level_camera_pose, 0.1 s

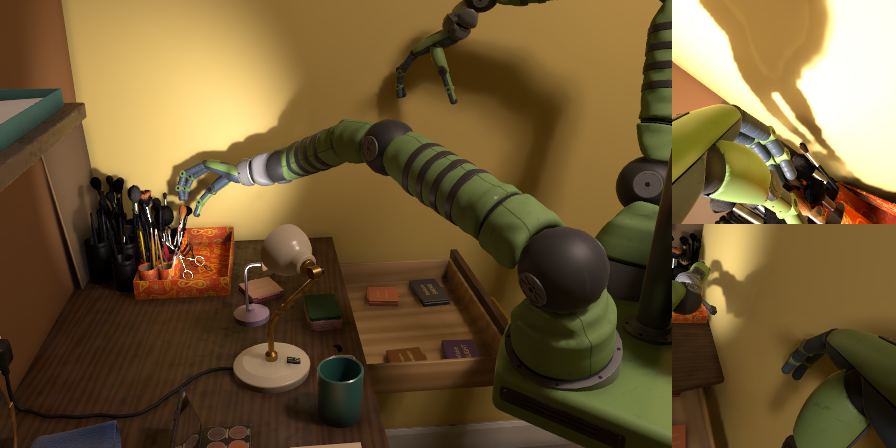R 212 270 1459, 0 100 0, -78 0 62, 118, tips 15 -28 141, 23 110 144, 6 110 144. L -344 527 1425, -68 72 -11, 69 58 -43, 36, tips 15 -15 147, 23 -67 144, 6 -66 143. Camera 765, 0 38 93, 100 -1 0
R553568615500600500422500562118t500500500i500500500m500500500 L414632606432572489569558457036t500500500i500500500m500500500

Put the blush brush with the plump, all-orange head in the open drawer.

L410636606431572489569559457036
